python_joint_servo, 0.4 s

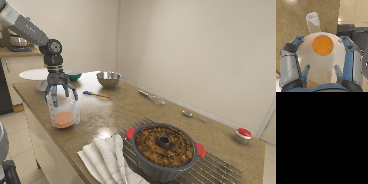R joints -8 12 117 -13 50 -120, 346 6 1055, 3 -17 -98, -73 67 -14, 113, tips 0 -63 123, 61 0 124, 0 64 125, -61 0 124. Torso joints 297. Camera 110 -634 1384, 71 58 -39, 67 -74 10
arm.servo_j([-0.138, 0.214, 2.050, -0.228, 0.881, -2.103])
arm.gripper.move(0.113)
arm.move_thumb(0.000, -0.063, 0.123)
arm.move_index(0.061, 0.000, 0.124)
arm.move_middle(0.000, 0.064, 0.125)
arm.move_ring(-0.061, 0.000, 0.124)
torso.move(0.297)

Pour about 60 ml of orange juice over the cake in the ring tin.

arm.servo_j([0.016, 0.157, 1.990, -0.280, 0.953, -2.259])
arm.gripper.move(0.098)
arm.move_thumb(-0.001, -0.031, 0.124)
arm.move_index(0.018, -0.005, 0.122)
arm.move_middle(-0.006, 0.026, 0.127)
arm.move_ring(-0.011, -0.005, 0.117)
